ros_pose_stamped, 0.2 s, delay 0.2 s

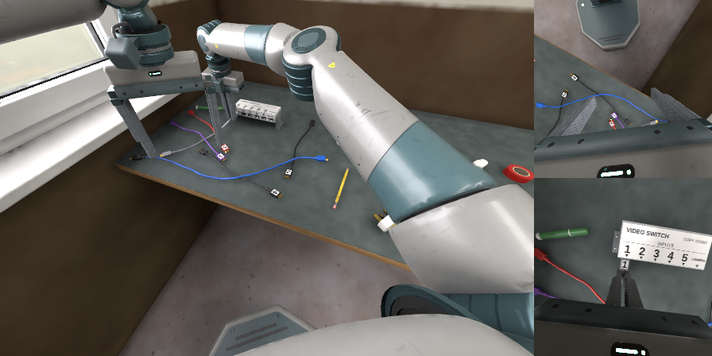R 826 -81 848, 11 -8 -99, -61 -79 0, 7. L 499 52 986, 0 0 -100, 0 100 0, 128. Camera 132 -21 1252, 64 -19 -75, -28 -96 0
right_pose: {position: {x: 0.8261, y: -0.0809, z: 0.8476}, orientation: {x: 0.945, y: -0.321, z: 0.065, w: 0.021}}
right_gripper: {position: 0.0073}
left_pose: {position: {x: 0.4994, y: 0.0523, z: 0.9862}, orientation: {x: 0.001, y: -1.000, z: 0.000, w: 0.001}}
left_gripper: {position: 0.1280}

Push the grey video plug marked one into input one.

right_pose: {position: {x: 0.8255, y: -0.0816, z: 0.8486}, orientation: {x: 0.944, y: -0.321, z: 0.065, w: 0.022}}
right_gripper: {position: 0.0344}
left_pose: {position: {x: 0.4993, y: 0.0522, z: 0.9862}, orientation: {x: 0.001, y: -1.000, z: 0.000, w: 0.001}}
left_gripper: {position: 0.0923}
